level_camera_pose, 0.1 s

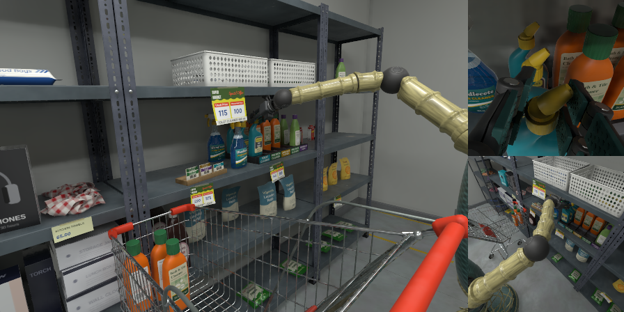R 115 101 1431, -50 44 75, 87 24 43, 33. Base. Camera 709, -1 21 98, 100 4 0
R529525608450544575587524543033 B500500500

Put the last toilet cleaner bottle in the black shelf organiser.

R528526609451545574587524543000
